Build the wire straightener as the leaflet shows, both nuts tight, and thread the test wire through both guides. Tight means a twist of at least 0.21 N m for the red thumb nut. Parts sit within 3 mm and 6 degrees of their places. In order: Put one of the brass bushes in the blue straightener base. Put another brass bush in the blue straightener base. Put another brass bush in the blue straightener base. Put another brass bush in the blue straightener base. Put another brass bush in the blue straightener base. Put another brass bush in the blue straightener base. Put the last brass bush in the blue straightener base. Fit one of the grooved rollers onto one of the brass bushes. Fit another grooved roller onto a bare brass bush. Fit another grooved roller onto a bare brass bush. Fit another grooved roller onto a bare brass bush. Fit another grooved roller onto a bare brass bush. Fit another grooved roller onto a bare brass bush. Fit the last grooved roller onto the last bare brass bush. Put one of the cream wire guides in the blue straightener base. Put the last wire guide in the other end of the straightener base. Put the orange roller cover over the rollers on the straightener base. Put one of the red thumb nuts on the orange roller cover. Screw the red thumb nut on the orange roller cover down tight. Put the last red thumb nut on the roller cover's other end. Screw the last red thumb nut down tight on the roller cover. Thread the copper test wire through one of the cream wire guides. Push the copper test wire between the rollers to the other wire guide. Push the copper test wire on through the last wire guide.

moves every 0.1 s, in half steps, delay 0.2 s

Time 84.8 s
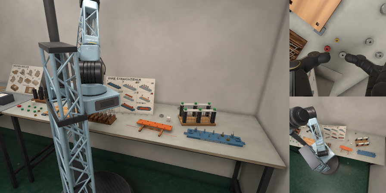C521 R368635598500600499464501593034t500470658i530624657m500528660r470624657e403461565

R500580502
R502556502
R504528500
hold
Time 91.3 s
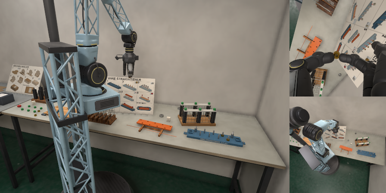C521 R473581564499600500482499598010t500480658i530595676m500513660r470595676e427432495

R598502458498506498500
R562500474498504498500
R523500488
hold
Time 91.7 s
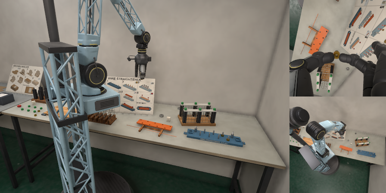C521 R494581555499600500487499599010t500480658i530595676m500513660r470595676e433433497

hold
hold
hold
R543500481500502500500
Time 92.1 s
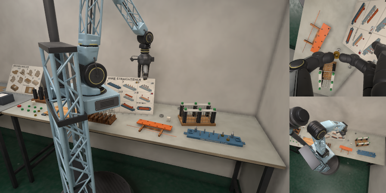C521 R495581554500600500488500599010t500480658i530595676m500513660r470595676e433433497

R586500460500506500500
R605502449500508500500
R601500447500508498500
R597500446500506498500
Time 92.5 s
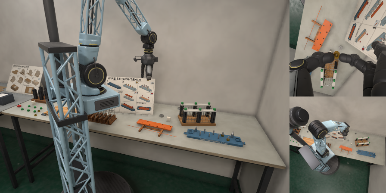C521 R507581549499600500490500600010t500480658i530595676m500513660r470595676e439434500

R599500446500506498500
R599500446498508500500
R597500444498508500500
R597500444500506498500
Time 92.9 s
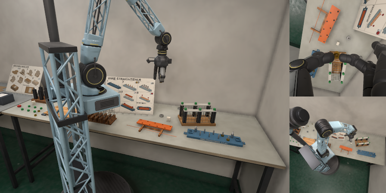C521 R529581537500600501495499600010t500480658i530595676m500513660r470595676e450436503

R596500442500506498500
R594500442500508498500
R594502442498508498500
R594506440498506498500
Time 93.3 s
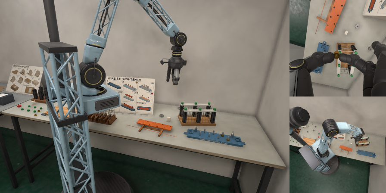C521 R550581525499600501500499600010t500480658i530595676m500513660r470595676e464440504

R594508442500506498500
R592514442500506498500e568534504
R590520442500506498500
R591528444500506498500
